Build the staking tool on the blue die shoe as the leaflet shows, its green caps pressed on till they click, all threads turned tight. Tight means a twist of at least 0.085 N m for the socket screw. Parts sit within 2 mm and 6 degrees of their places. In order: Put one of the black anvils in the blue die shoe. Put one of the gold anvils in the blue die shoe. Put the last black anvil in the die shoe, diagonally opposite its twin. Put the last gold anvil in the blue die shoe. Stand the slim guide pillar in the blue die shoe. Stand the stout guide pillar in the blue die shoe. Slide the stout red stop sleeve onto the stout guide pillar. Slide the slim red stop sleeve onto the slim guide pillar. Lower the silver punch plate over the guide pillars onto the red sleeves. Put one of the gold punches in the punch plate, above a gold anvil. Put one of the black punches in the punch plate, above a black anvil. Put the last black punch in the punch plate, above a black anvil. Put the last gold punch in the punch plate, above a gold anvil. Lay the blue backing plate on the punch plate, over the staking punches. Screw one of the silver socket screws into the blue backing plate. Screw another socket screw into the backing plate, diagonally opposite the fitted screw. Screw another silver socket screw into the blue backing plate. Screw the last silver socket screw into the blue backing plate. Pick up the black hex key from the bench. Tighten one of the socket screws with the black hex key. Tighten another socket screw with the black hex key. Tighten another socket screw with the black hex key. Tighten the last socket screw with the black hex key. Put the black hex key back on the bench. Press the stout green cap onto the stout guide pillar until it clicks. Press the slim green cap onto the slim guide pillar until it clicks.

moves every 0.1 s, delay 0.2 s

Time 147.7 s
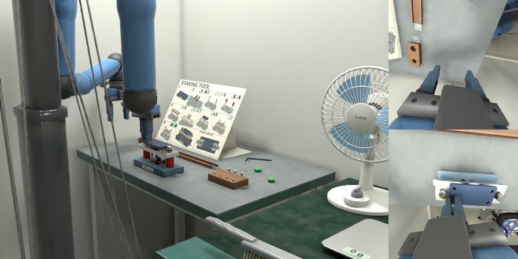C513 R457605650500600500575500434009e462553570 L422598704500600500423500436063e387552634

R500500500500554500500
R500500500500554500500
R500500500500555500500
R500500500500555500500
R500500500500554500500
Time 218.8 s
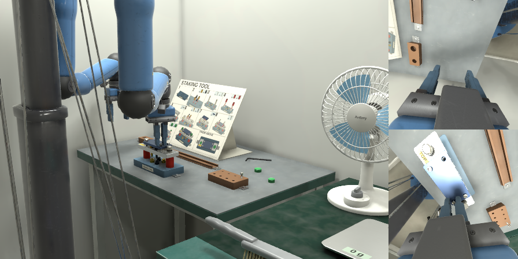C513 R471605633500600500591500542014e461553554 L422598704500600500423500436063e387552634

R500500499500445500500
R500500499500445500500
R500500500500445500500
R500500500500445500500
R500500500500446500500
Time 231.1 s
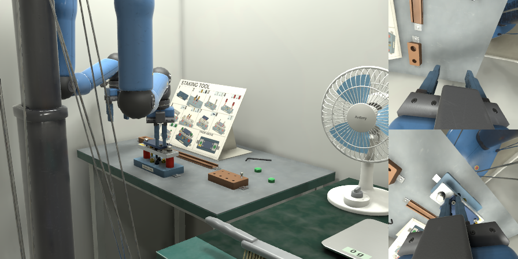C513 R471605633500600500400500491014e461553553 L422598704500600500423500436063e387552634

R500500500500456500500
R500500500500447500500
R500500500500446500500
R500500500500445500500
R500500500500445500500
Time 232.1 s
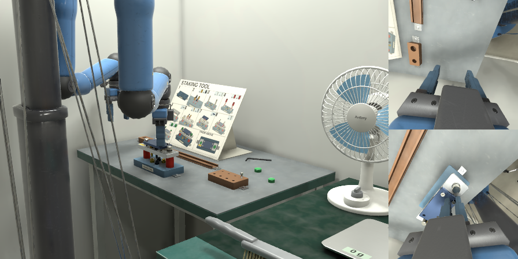C513 R471605633500600500512500401014e461553554 L422598704500600500423500436063e387552634

R500500500500446500500
R500500500500445500500
R500500500500445500500
R500500499500445500500
R500499499500445500500
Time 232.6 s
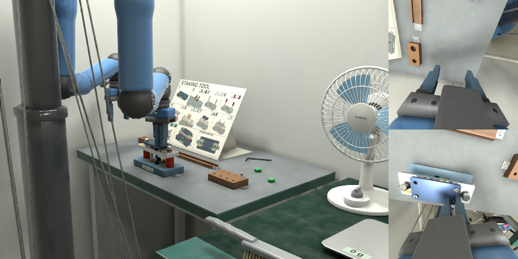C513 R471605633500600500587500451014e461553554 L422598704500600500423500436063e387552634

R499499500500445500500
R500500500500446500500
R500500500500446499500
R500500500500445499500
R500500500500445500500
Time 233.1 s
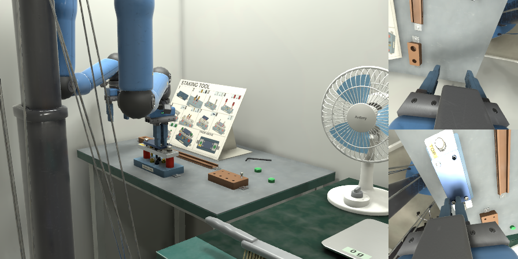C513 R471605633500600500580500560014e461553554 L422598704500600500423500436063e387552634

R500500500500445500500
R500500500500445500500
R500500500500445500500
R500500500500445500500
R500499500500445500500
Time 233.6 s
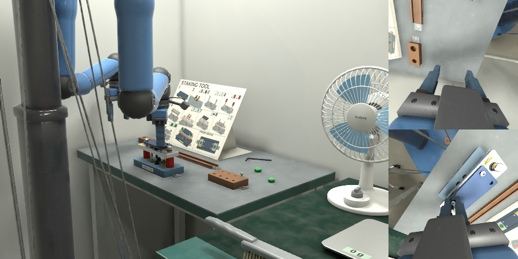C513 R471605633500600500488500599014e461553554 L422598704500600500423500436063e387552634

R500499500500446500500
R500500500500450500500
R500500500500468500500
hold
hold
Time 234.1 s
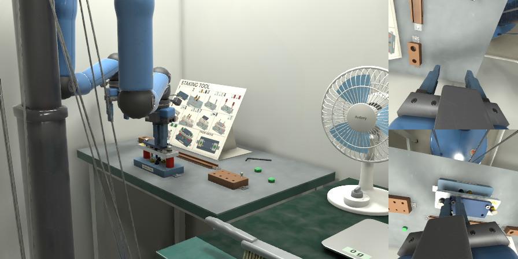C513 R471605633500600500409500542014e461553554 L422598704500600500423500436063e387552634

R500500500500500500486
hold
hold
hold
hold
hold
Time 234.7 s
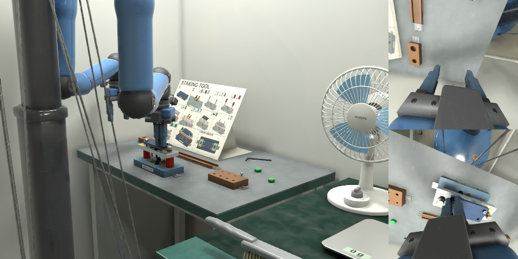C513 R471605633500600500405500533009e461553554 L422598704500600500423500436063e387552634

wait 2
R500500500500523500500
R500500500500547500500
R500500500500554500500
R500500500500554500500
R499500500500555500500
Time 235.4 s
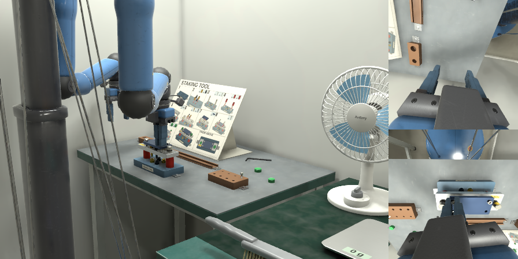C513 R471605633500600500429500571009e461553554 L422598704500600500423500436063e387552634

R499500500500555500500
R499500500500555500500
R500500500500555500500
R500500500500555500500
R499500500500555500500
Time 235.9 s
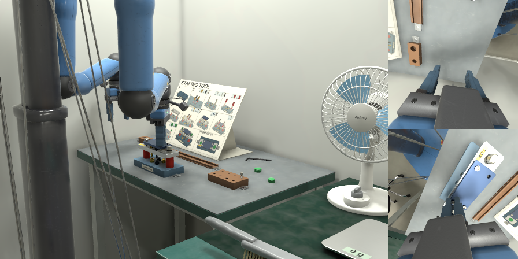C513 R471605633500600500526500597009e461553554 L422598704500600500423500436063e387552634

R499500500500554500500
R500500500500554500500
R500500501500555500500
R500500501500555500500
R500500501500555500500
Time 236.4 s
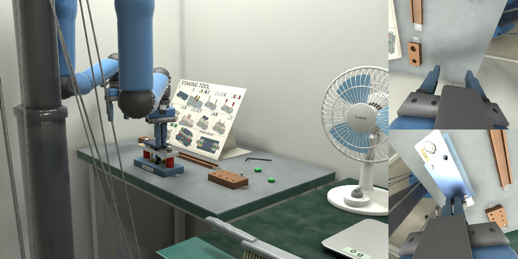C513 R471605632500600500593500536009e461553554 L422598704500600500423500436063e387552634

R500500501500555500500
R500500501500555500500
R500500500501555500500
R500500500501554499500
R500500500500554500500
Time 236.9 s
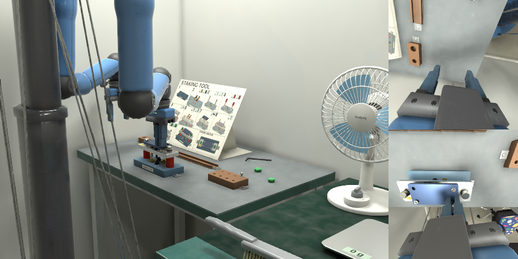C513 R471605633499600500571500429009e461553554 L422598704500600500423500436063e387552634

R500500500500555500500
R500500500500555500500
R500500500500555500500
R500500500500555500500
R500500500500555500500
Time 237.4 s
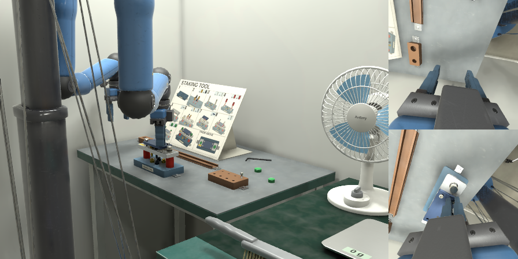C513 R471605633500600500475500403009e461553553 L422598704500600500423500436063e387552634

R500500500500555500500
R500500500500554500500
R500500500500550500510
R500500500500532500505
hold
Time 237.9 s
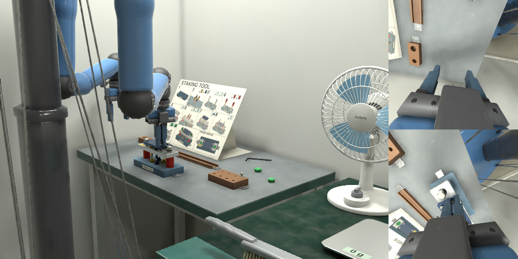C513 R471605633500600500404500473009e461553553 L422598704500600500423500436063e387552634

hold
R500500500500500500500
hold
R500499500
hold
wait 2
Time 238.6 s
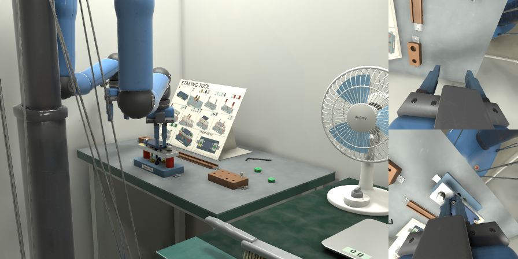C513 R471605633500600500400500491014e461553553 L422598704500600500423500436063e387552634

R500489500
R501480499500497500503
R509480495500485500500
R519485491500471500505
R525494488500461500500
R528502487499455500507
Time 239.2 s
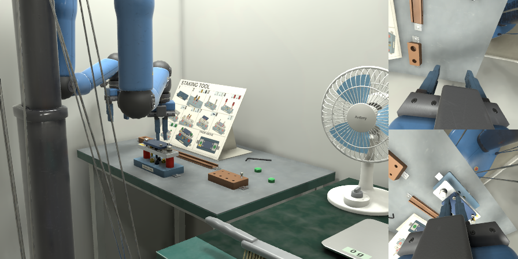C513 R472599632500600501402500481014e461553553 L422598704500600500423500436063e387552634

R530505486499453499500
R530505486500453499500
R529505486500452500500
R529505486500452500500
R529505486500453499500
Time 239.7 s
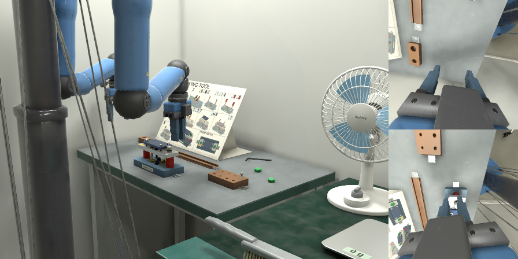C513 R486599625500600500440500420021e458552551 L422598704500600500423500436063e387552634

R529505486500453499500
R530505486500452499500
R530505487500452499500
R529505487499453499500
R530505486499453499500
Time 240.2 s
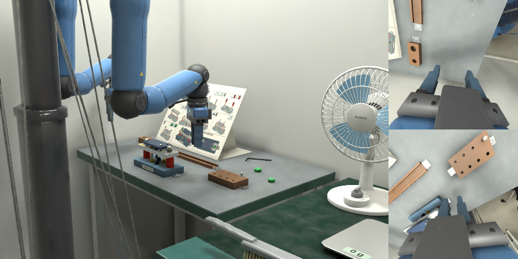C513 R504602617499600501535501406021e456552554 L422598704500600500423500436063e387552634

R530505486500453499500
R530505486500452500500
R530505486499450499500
R531505486500450499500
R531505486500451499500
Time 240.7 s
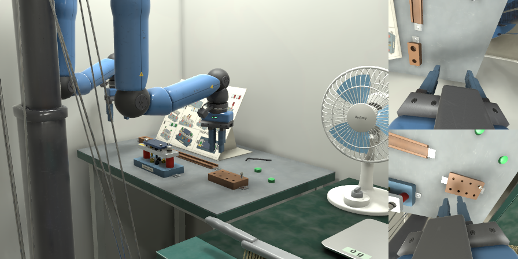C513 R520605609499600501595501469021e458553559 L422598704500600500423500436063e387552634

R529508487500453499500
R526514488499457499500
R518519491499470500500
R508522496500487500500
R502517500
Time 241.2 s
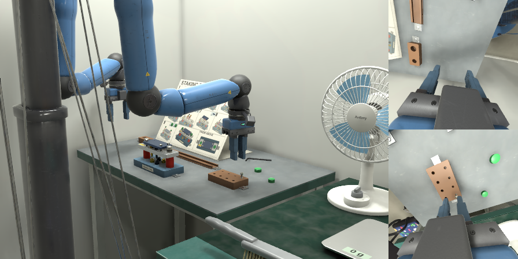C513 R535608602500600501587500548021e466553564 L422598704500600500423500436063e387552634

R499507500500500499500
hold
hold
hold
hold
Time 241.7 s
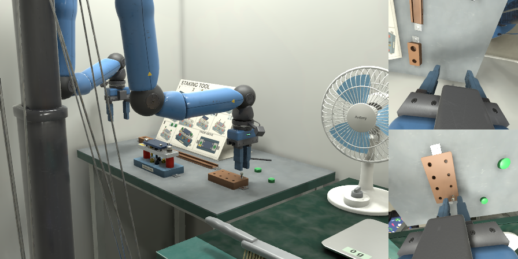C513 R538616601500600500577500564021e467553565 L422598704500600500423500436063e387552634

R500504500
R500508499
R500510499
R500509500
R500505500
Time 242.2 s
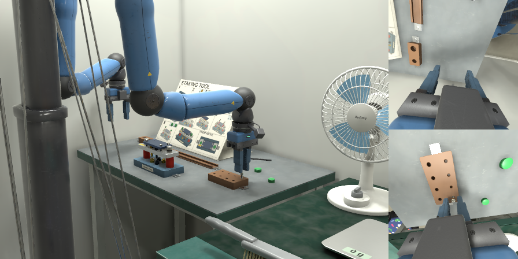C513 R538619600500600500577500564021e467553565 L422598704500600500423500436063e387552634

R500502500
hold
R500500500500500500479
hold
hold
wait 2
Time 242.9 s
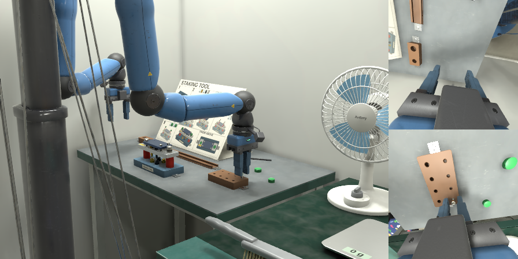C513 R538621600500600500577500564021e467553565 L422598704500600500423500436063e387552634

hold
hold
hold
R500492500
R499483501500499500500
R495473503500497500500
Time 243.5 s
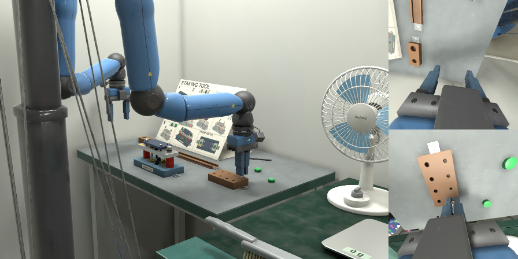C513 R538620600500600500577500564009e467553565 L422598704500600500423500436063e387552634

R488468508500492500500
R473474519500481500500
R458483529499471501500
R452487534499467501500
R450487536500466501500
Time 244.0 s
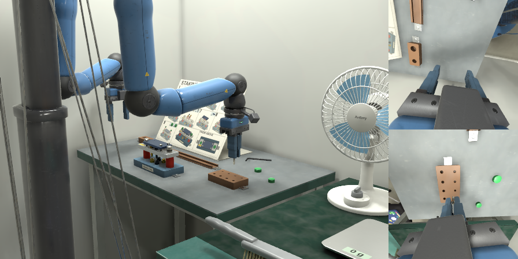C513 R530607607501600500562500579009e464553563 L422598704500600500423500436063e387552634

R450487536501465501500
R451488535501465501500
R451487534500466501500
R451487535500466501500
R451487536501466501500
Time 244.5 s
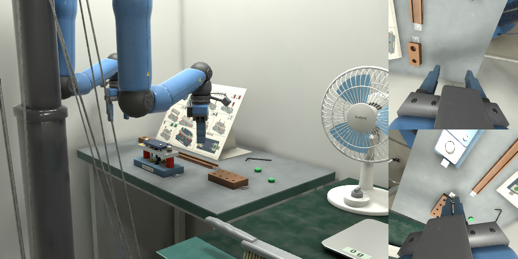C513 R506600624501600500508500600009e460553559 L422598704500600500423500436063e387552634

R450487536500466501500
R450487535500465501500
R451488535500465501500
R455493533500468501500
R461501528500473501500
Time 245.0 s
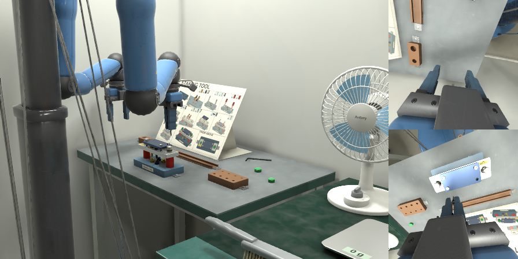C513 R476592645501600500441501580009e463553567 L422598704500600500423500436063e387552634

R476513516500484501500
R491520506501494501500
R499515500
hold
R500500500500500500500
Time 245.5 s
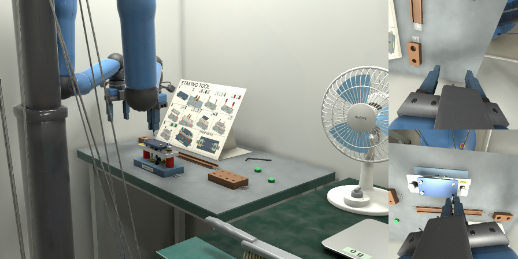C513 R463597655500600500418500557009e462552576 L422598704500600500423500436063e387552634

hold
R500500501
hold
R500500500
R500502500
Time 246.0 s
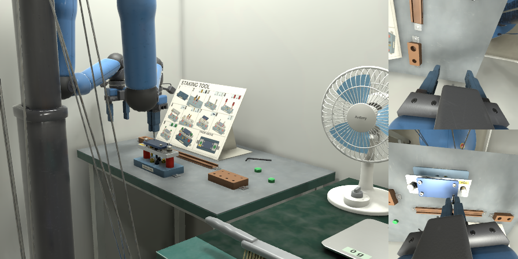C513 R463598655500600500418500557009e462552576 L422598704500600500423500436063e387552634

R500504500
R499505500
R499505500
R500506500
R500506500
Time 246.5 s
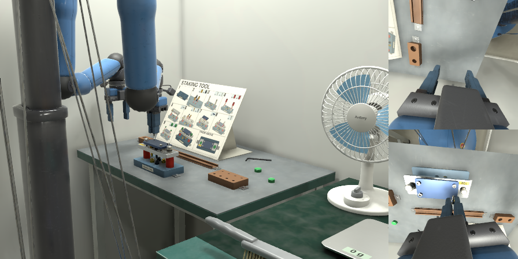C513 R463599655500600500418500557009e462552576 L422598704500600500423500436063e387552634

R500505500
R500505500
R500505500
R500505500
R500505500
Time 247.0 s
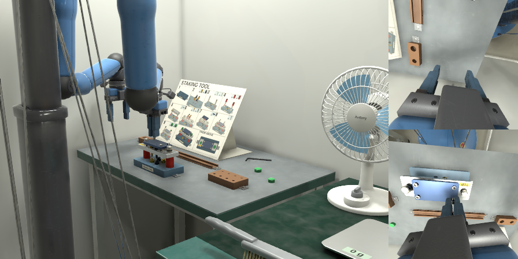C513 R463603655500600500418500557009e462552575 L422598704500600500423500436063e387552634

R500505500
R500503500
hold
hold
R500501500500522500500
R500501500500543500500
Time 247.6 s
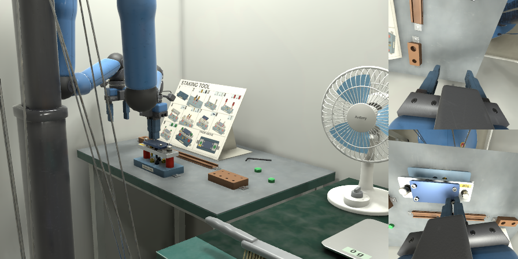C513 R463605655500600500418500557009e462552575 L422598704500600500423500436063e387552634

R500501500500551500500
R500501500500552500500
R500501500500552500500
R500501500500551500500
R500501500500551500500
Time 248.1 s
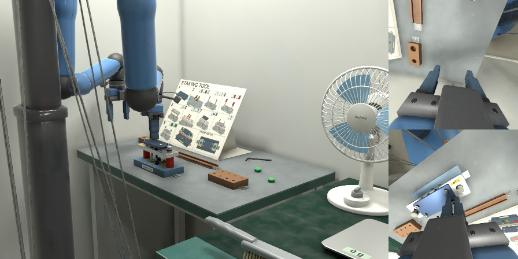C513 R463605655500600500475500597009e462552575 L422598704500600500423500436063e387552634

R499501500500552500500
R499501500500552500500
R499501500500552500500
R500501500500552500500
R500501500501552500500
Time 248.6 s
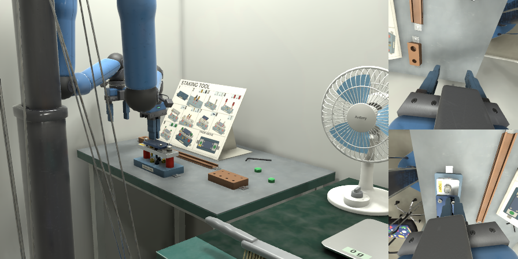C513 R463605655500600500566500575009e462552575 L422598704500600500423500436063e387552634

R500501500501552500500
R500501500500552500500
R500501500500552500500
R500501500500551500500
R500500500500551500500
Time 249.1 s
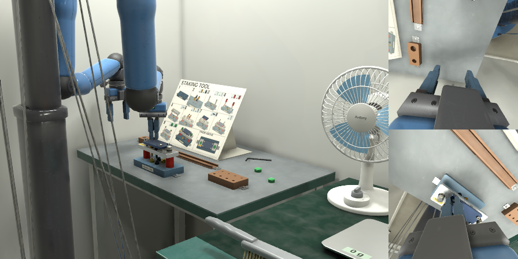C513 R463605655500600500599500487009e462552575 L422598704500600500423500436063e387552634

R500500500500552500500
R500501500500552500500
R500501500500551500500
R500501500500551500500
R500501500500551500500
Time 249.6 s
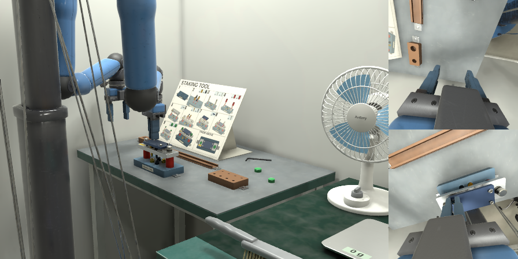C513 R463605655500600500544500410009e462552575 L422598704500600500423500436063e387552634

R500501500500551500500
R500500500500551500500
R500501500500551500500
R500501500500551500500
R500501500500551500500
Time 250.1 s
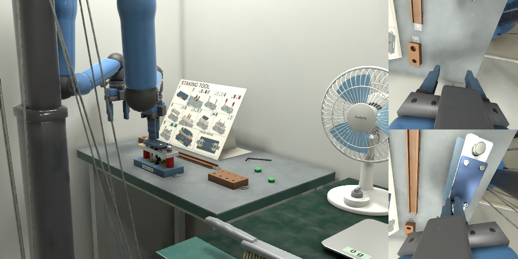C513 R463605655500600500450500413009e462552575 L422598704500600500423500436063e387552634

R500501500500548500510
R500501500500530500505
hold
hold
hold
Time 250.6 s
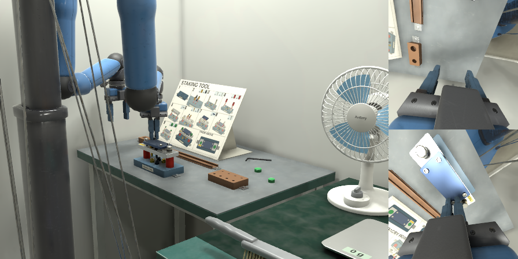C513 R463605655500600500402500479009e462552575 L422598704500600500423500436063e387552634

hold
R500499500500496500500
R500499499500477500500
R500499499500456500500
R500500500500447500500
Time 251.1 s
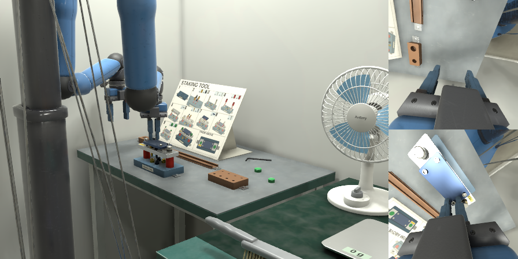C513 R463605655500600500402500478014e462552575 L422598704500600500423500436063e387552634

R500500500500445500500
R500500500500445500500
R500500500500445500500
R500499500500445500500
R500499500500445500500
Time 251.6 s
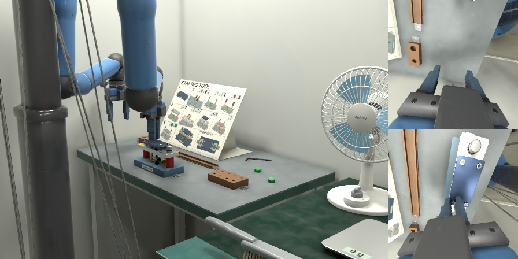C513 R463605655500600500461500408014e462552575 L422598704500600500423500436063e387552634

R500500500500446500500
R500500500500446500500
R500500500500445500500
R500500500500445500500
R500500500500445500500
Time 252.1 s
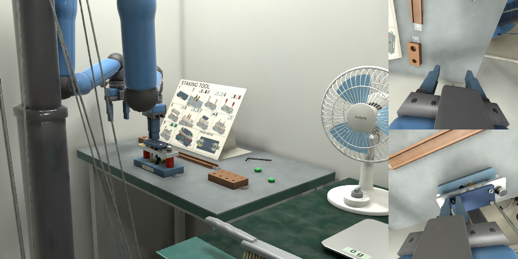C513 R463605655500600500560500420014e462552575 L422598704500600500423500436063e387552634

R500499500500445500500
R500499499500445500500
R500500499500445500500
R500500500500446500500
R500500500500446499500
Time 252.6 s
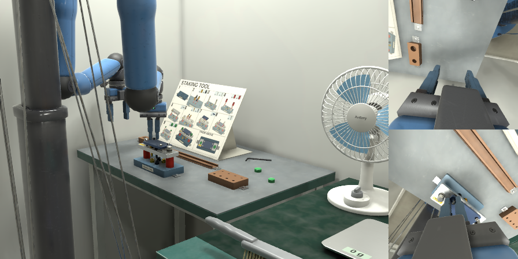C513 R463605655500600501599500513014e462552575 L422598704500600500423500436063e387552634

R500500500500445499500
R500499500500445500500
R500499500500445500500
R500500500500445500500
R500500500500445500500
